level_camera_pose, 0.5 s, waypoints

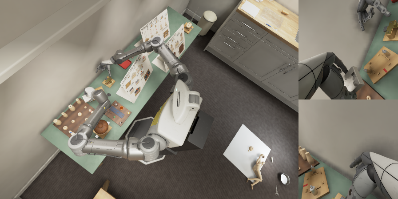R -174 1284 699, -15 79 -59, -97 0 25, 74, tips 9 -10 133, 17 112 134, 6 47 81, -11 43 72. L -255 1226 449, -32 93 -19, 56 2 -83, 32, tips 13 -18 134, 16 -84 135, 7 -48 68, -11 -47 60. Base. Camera 2151, 18 92 35, 98 -19 0
R456821425485579441403500525074t500500500i500500500m500500500r500500500 L436806362468593481556502417032t500500500i500500500m500500500r500500500 B500500500

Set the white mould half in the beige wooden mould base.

R456821425485579441403500524074m500500501 L443830382468593482555502417017t500471493i503529493
